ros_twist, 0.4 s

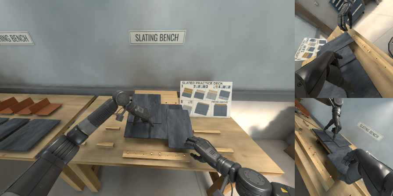R 408 -191 884, 51 25 -82, 69 45 57, 33, tips 15 23 124, 21 70 125, 4 71 125, -13 71 122, -28 73 110. L 527 52 918, 14 0 -99, 2 100 1, 72, tips 15 12 123, 16 -106 124, 6 -44 75, -10 -40 66, -21 -39 60. Base. Head 3 28. Camera 120 3 1367, 84 5 -53, 5 -100 0

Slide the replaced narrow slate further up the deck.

right_twist: {linear: {x: 0.002, y: 0.011, z: -0.001}, angular: {x: -0.26, y: 0.54, z: 0.25}}
right_gripper: {position: 0.033}
right_thumb: {thumb_x: 0.000, thumb_y: 0.000, thumb_z: 0.000}
right_index: {index_x: 0.000, index_y: 0.000, index_z: 0.000}
right_middle: {middle_x: 0.000, middle_y: 0.000, middle_z: 0.000}
right_ring: {ring_x: 0.000, ring_y: 0.000, ring_z: 0.000}
right_little: {little_x: 0.000, little_y: 0.000, little_z: 0.000}
left_twist: {linear: {x: 0.001, y: 0.000, z: 0.000}, angular: {x: 0.00, y: 0.00, z: 0.00}}
left_gripper: {position: 0.072}
left_thumb: {thumb_x: 0.000, thumb_y: 0.000, thumb_z: 0.000}
left_index: {index_x: 0.000, index_y: 0.000, index_z: 0.000}
left_middle: {middle_x: 0.000, middle_y: 0.000, middle_z: 0.000}
left_ring: {ring_x: 0.000, ring_y: 0.000, ring_z: 0.000}
left_little: {little_x: 0.000, little_y: 0.000, little_z: 0.000}
cmd_vel: {linear: {x: 0.000, y: 0.000}, angular: {z: 0.000}}
head: {pan: 0.00, tilt: 0.00}
